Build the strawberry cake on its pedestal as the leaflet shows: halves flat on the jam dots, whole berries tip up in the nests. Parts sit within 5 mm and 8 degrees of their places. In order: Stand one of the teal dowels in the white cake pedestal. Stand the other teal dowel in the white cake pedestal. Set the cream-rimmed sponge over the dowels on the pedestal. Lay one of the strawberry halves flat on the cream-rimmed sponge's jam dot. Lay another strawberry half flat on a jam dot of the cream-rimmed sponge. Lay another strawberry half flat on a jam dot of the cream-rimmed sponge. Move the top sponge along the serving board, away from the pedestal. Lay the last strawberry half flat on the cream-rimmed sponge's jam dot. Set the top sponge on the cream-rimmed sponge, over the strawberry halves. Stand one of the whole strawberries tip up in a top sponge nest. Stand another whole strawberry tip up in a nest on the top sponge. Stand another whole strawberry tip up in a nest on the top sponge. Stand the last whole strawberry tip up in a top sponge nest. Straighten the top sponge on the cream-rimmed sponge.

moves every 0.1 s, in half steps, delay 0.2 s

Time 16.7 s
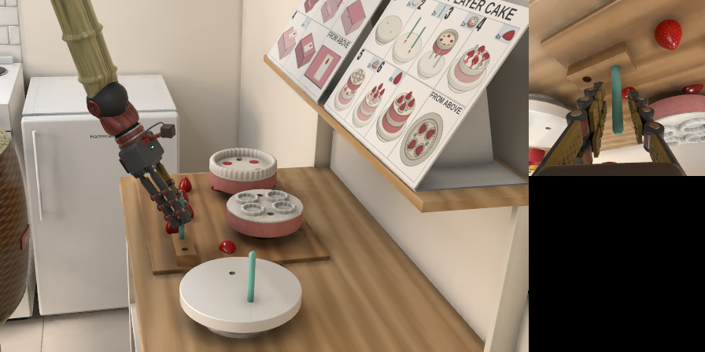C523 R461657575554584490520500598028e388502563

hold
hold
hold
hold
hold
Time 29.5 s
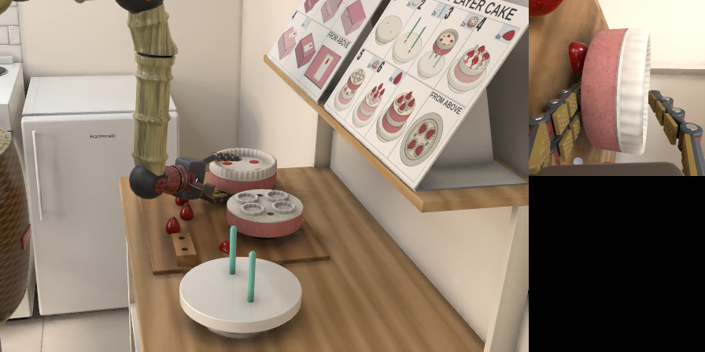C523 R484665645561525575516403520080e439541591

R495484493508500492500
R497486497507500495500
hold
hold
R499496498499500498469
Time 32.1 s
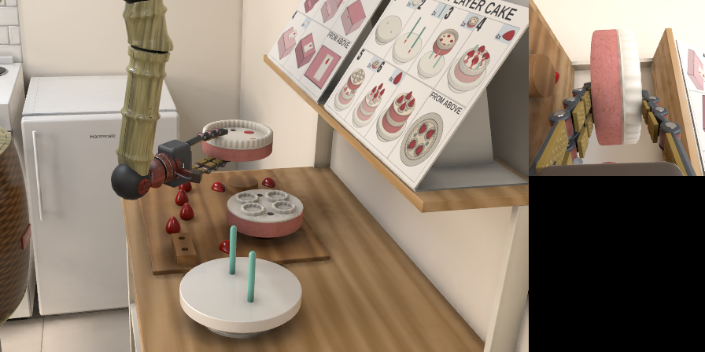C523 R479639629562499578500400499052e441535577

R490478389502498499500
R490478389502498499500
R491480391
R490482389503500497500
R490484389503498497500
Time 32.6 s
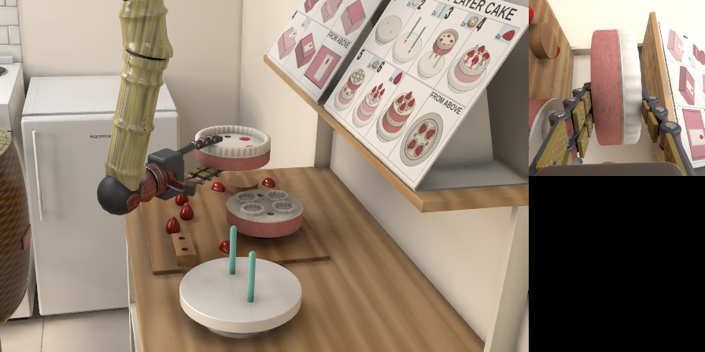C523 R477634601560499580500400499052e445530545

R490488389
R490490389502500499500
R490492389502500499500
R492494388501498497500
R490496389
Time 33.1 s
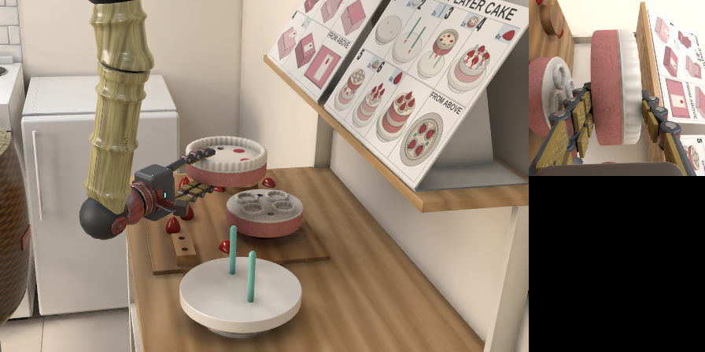C523 R474631572558499581500400498052e440527513

R491496391502500499500
R489498392502500499500
R490498394501498497500
R490496394
R492496393502500499500
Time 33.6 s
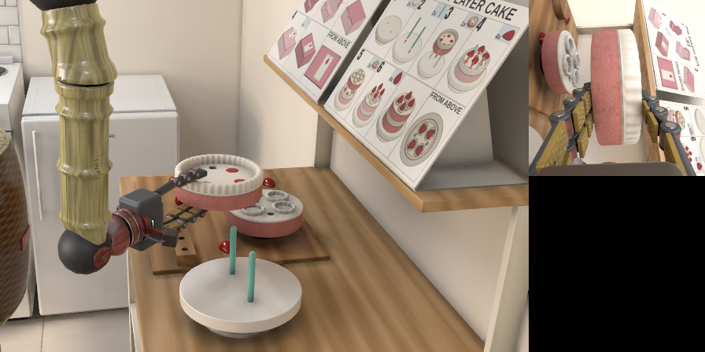C523 R472630542557499582500400498052e429526487

R492496393502500499500
R490496394502498499500
R490498394
R490498394501500497500
R490496394501500497500
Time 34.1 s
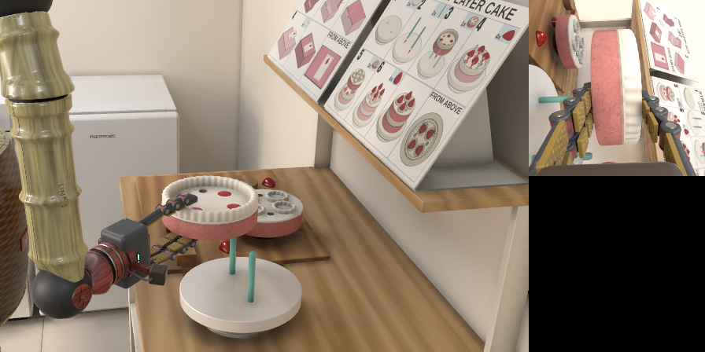C523 R470630513554498584500400498052e417528470

R491496395502498499500
R491496400
R493496422
R495496448
R496496476501500497500
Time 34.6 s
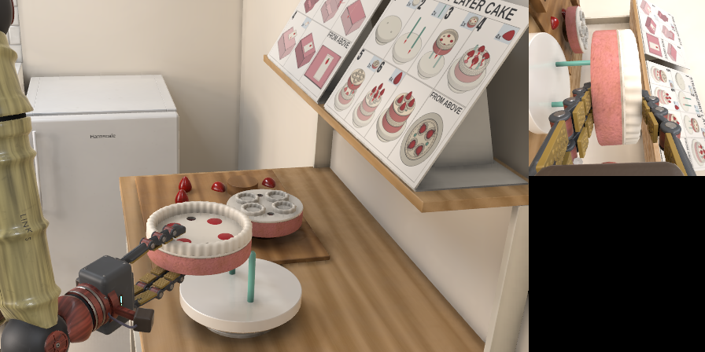C523 R468631484552498585500400498052e408534457

hold
hold
hold
R498494501504500498500
R505494511
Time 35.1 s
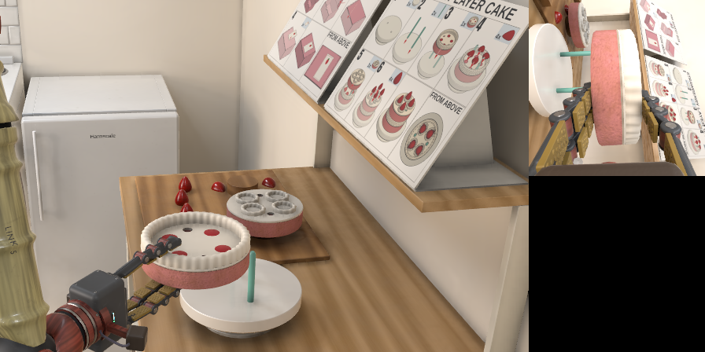C523 R468631476552499585500400499052e406536455

R515494531503500497500
R529494553503500497500
R540494570
R544492579503500497500
R544492579
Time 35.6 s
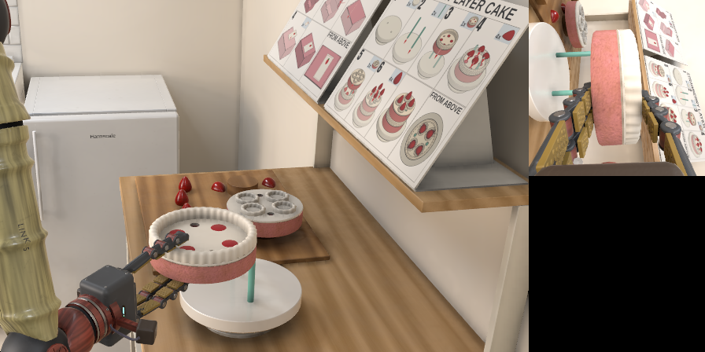C523 R472631482553497585499400498052e410536458

R538494569
R530496555504500498500
R521502541
R516508528
R508512518
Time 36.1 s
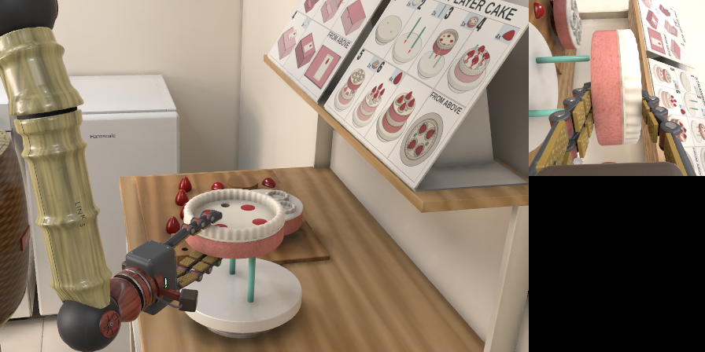C523 R483630501553496585498400497052e420534468

R502514510
R500514504
R499514503
R497510503
hold
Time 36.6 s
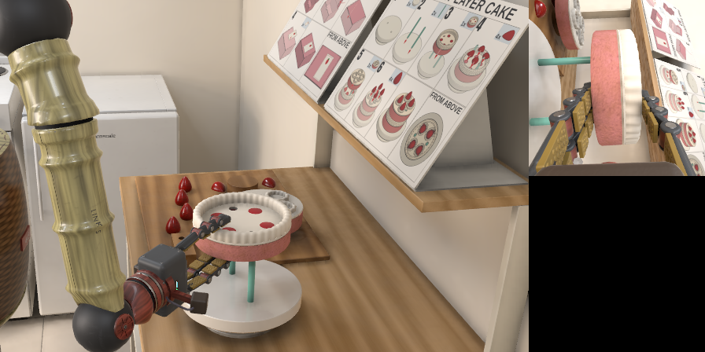C523 R486635505553496585498400496052e423538470

hold
hold
hold
hold
R500494504
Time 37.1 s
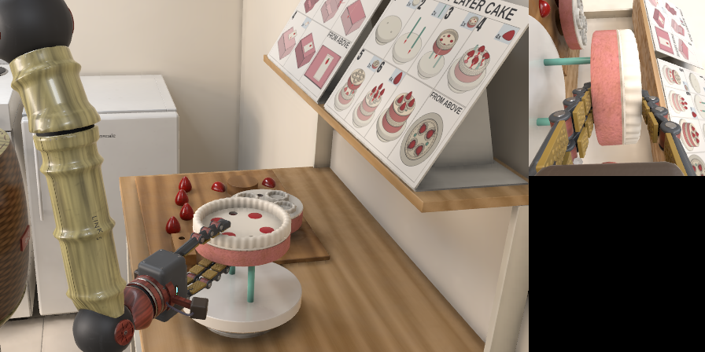C523 R486637505553496585498400497052e424540470

hold
R497494503
hold
hold
R496510502501500497500
R496526502
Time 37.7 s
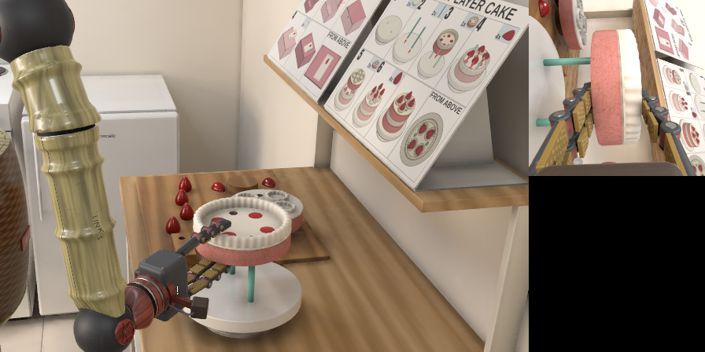C523 R486637506553496585498400497052e424540470

R498534501
R498534501500502500500
R499532503494502502500
R498528505493500503500
R498522505493500503500
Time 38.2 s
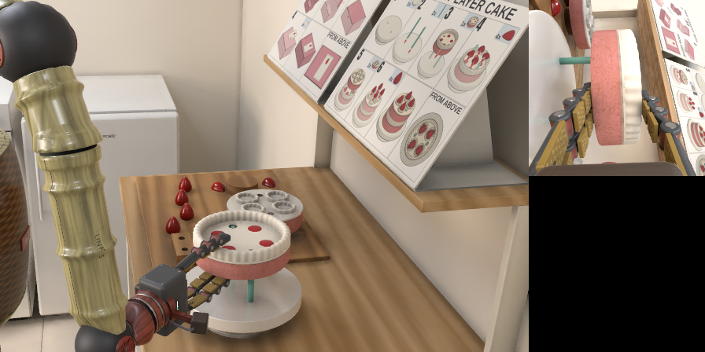C523 R486645505553497585498400497052e424546469

R499522503492500506516
R498512501
R498500501498500501500
hold
hold
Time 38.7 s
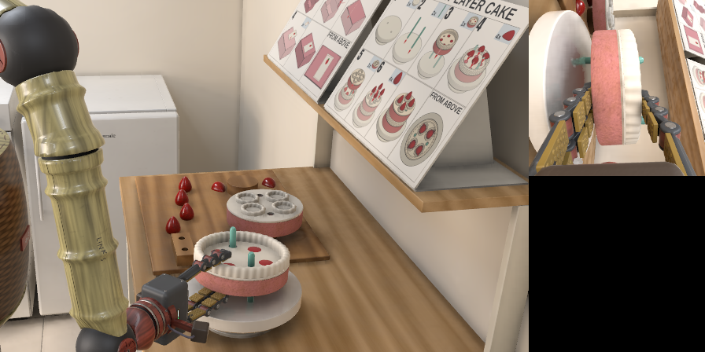C523 R486652506553506585503400505052e425547470

hold
hold
hold
hold
R496494500494500502500
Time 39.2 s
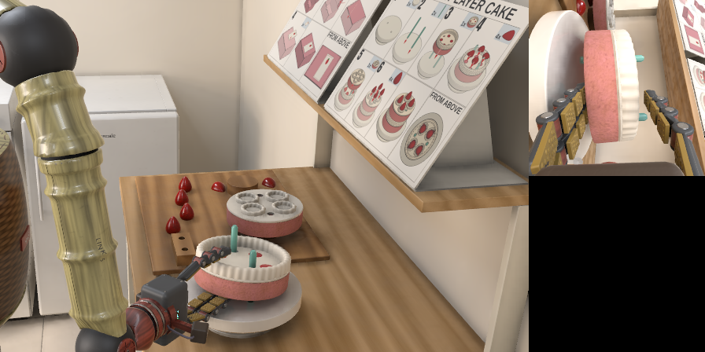C523 R486652506553506585503400505069e425547469

R495496498487500505500
R494496496480500510500
R493498494476500515500
R492498492474500515500
R493498494473500518500
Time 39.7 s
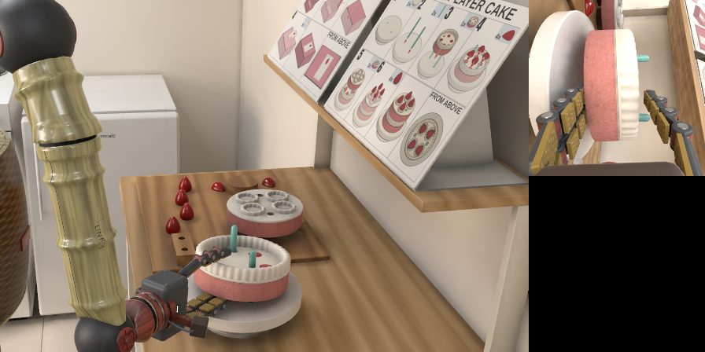C523 R485652505552516584508401514069e424541470

R493496494473500518500
R493494494472500516500
R493496494472500516500
R493496494475500517500
R490496491483500511500
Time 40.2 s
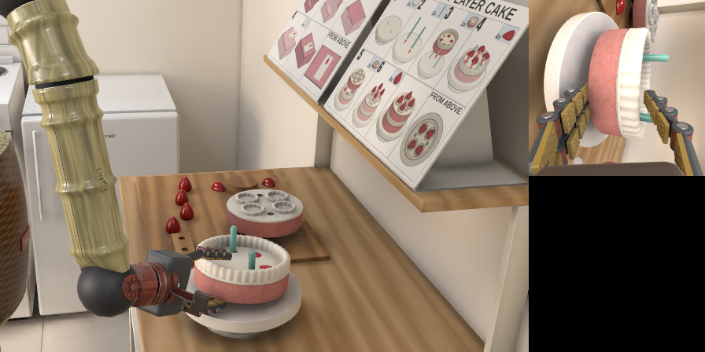C523 R484653503548543576522410537068e422525476

R489496489490500506500
R491498493
hold
hold
R499496503
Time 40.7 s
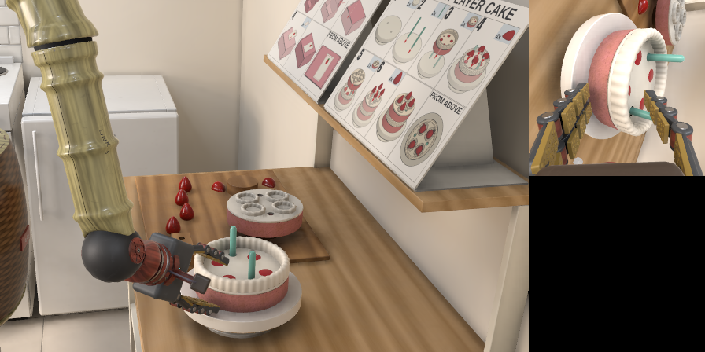C523 R482653501544557569530418549068e420516479

hold
R496494500
R490480491
R483464481
R480450474
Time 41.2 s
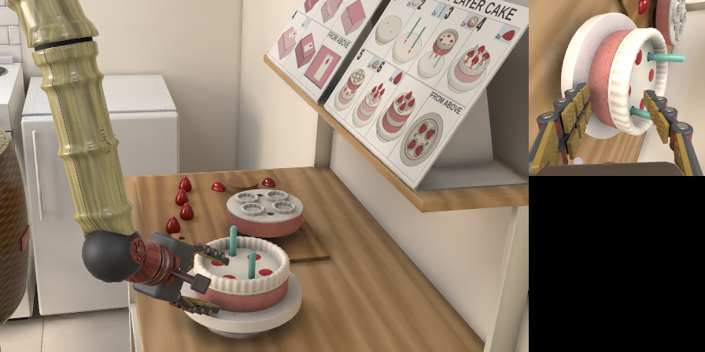C523 R482653501544557569530418549068e420516479

R478440474
R487418484
R494400496497500499500
R500400515482510499500
R503416533467522499500
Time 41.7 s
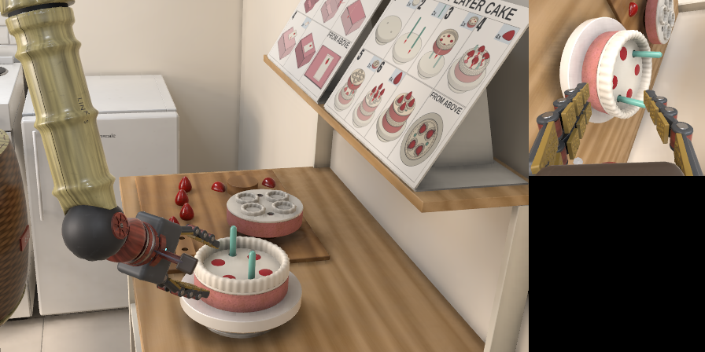C523 R479639494544557569530418549068e413505479

R503446544459528495500
R503472544456532493500
R503490538461530490500
R502496530469526489500
R502500525473524487500
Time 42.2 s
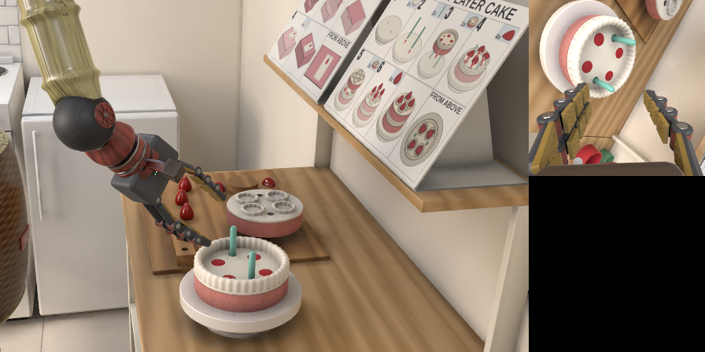C523 R480621502558571539539433564068e399479504

R504498524475522487500
R502498532478522488500
R503502542481524486500
R504506550486526486500
R505512554490524491480
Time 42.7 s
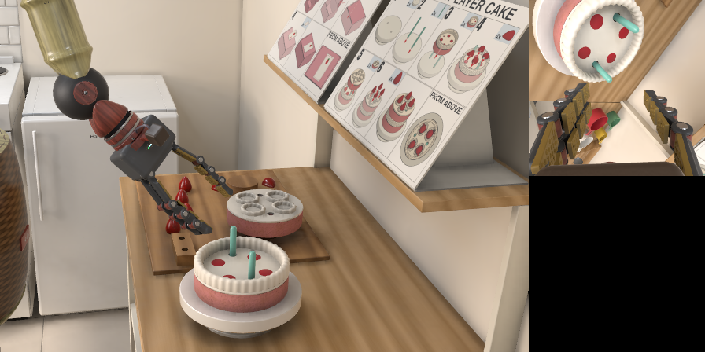C523 R481621509571570507547446569068e388479523

R507528569509522511500
R508546586530522531500
R512552595539522540500
R510550591535522542500
R504536568525518533500
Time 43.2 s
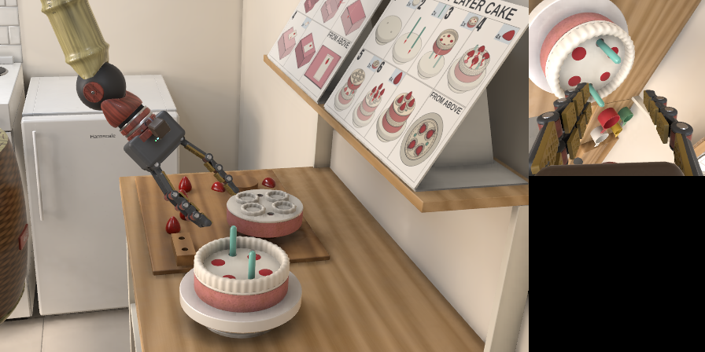C523 R482628527567574492564448556066e388484537

R500522546515512524500
R498516538510510520500
R503516538510512520500
R505518537510512518500
R507512532506510515500
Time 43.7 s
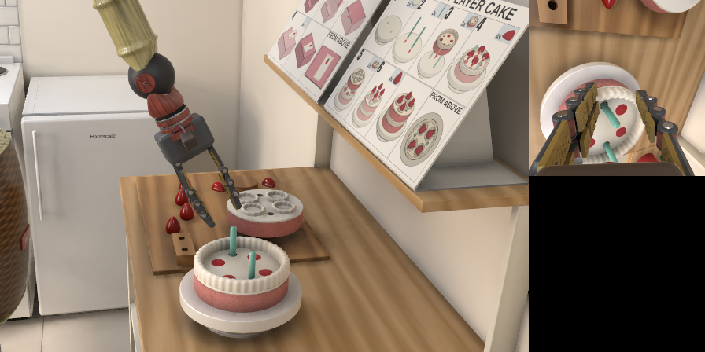C523 R483638544542591500585460535048e402484542

R502508525505508511500
R497506525504506509500
R497506523504506509500
R500506520504508509500
R501508517504508509500
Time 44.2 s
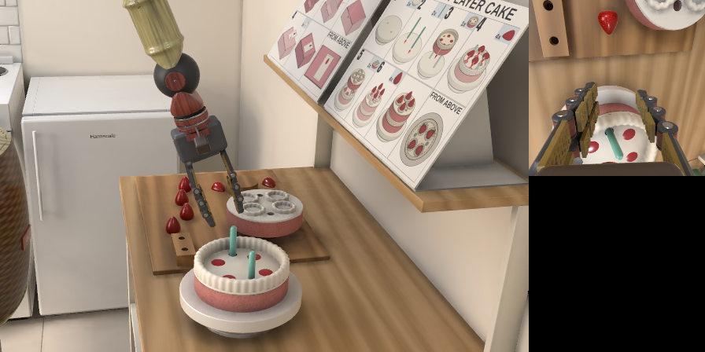C523 R484643552530595503592470525048e414483546

R501510519504508509500
R500508520504508509500
R500506520503506507500
R500512537504512514500
R503522568506526526500
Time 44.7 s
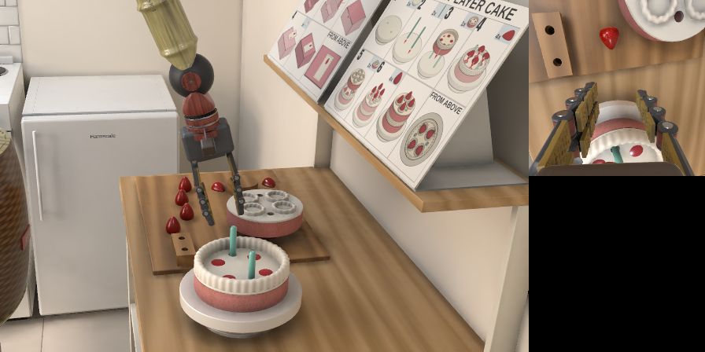C523 R485645558521598503596478517048e418486549

R505526580508530529500
R506522567506524524500
R501512539502516514500
R496502512
hold
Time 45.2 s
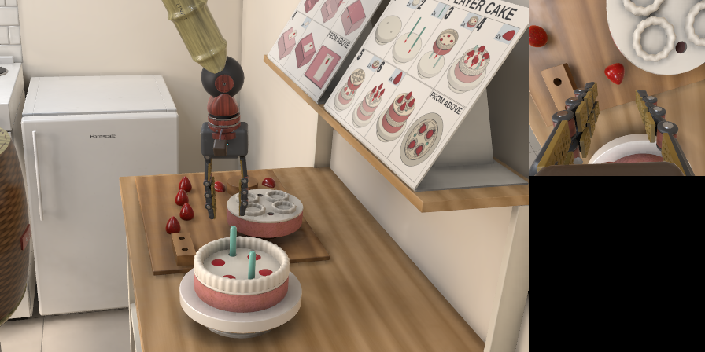C523 R486651574503600505600498497048e426494558

hold
R499496498
hold
hold
R501498497
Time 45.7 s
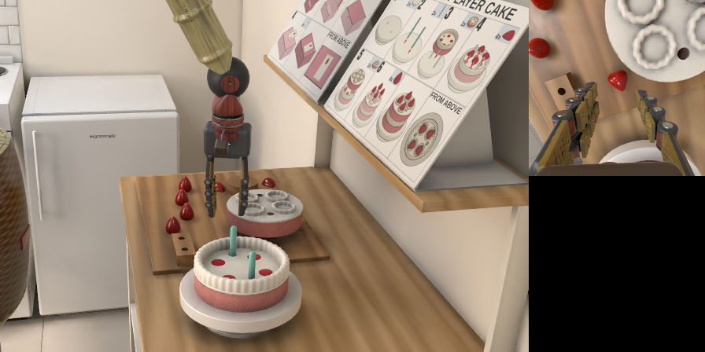C523 R486652576500600505600500493048e427495559

R500498496
hold
hold
hold
R498512501502502499500
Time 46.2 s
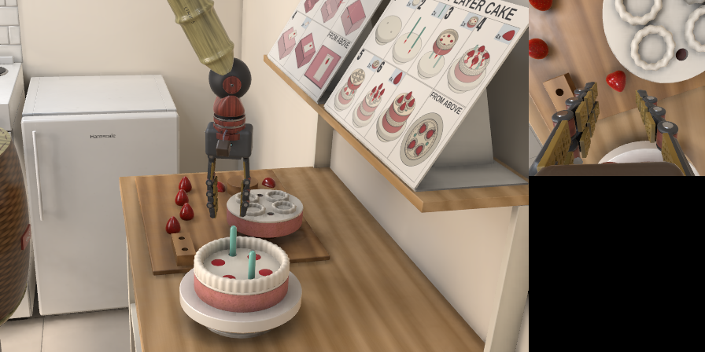C523 R486652576500600505600500494048e428496559

R498530501502504499500
R496548502500506500500
R499556503500508500500
R497550503502506499500
R496534502502504499500
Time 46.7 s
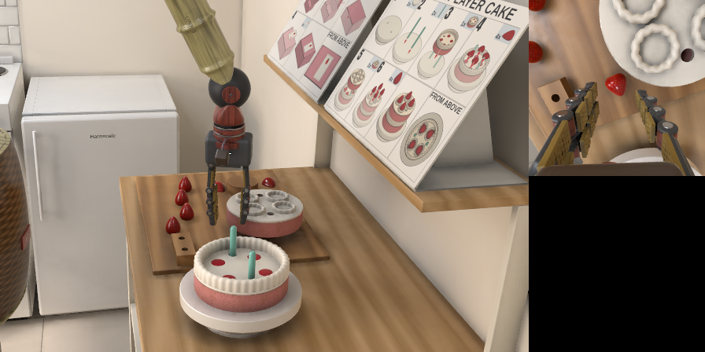C523 R486660577500600505600500490048e432503560

R497514499
hold
hold
hold
hold
